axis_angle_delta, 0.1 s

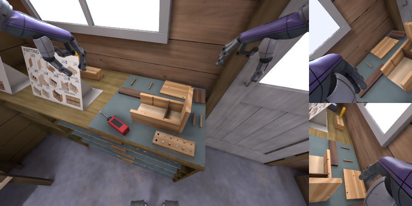R 445 -249 332, 1 0 -100, 81 58 1, 91, tips 15 -7 124, 24 100 125, 6 100 125, -10 41 66. L 443 242 335, 0 0 -100, -82 58 0, 24, tips 15 -27 124, 24 -66 125, 7 -67 126, -10 -40 66. Base. Head 0 49. Camera 160 0 501, 66 0 -75, 0 -100 0

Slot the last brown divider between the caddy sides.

right position: 1.6 -0.3 -2.3; rotation: 0.00 0.00 1.00 4.0; gripper: 8.2; thumb: 0.0 0.9 0.2; index: 0.0 -0.4 0.1; middle: 0.0 -0.3 0.0; ring: 0.0 0.0 0.0
left position: 0.0 0.0 0.0; thumb: 0.0 -0.1 0.0; index: 0.0 0.0 0.0; middle: 0.0 0.0 0.0; ring: 0.0 0.0 0.0
base: 0.0 0.0 0.0
head: -0.2 -0.2
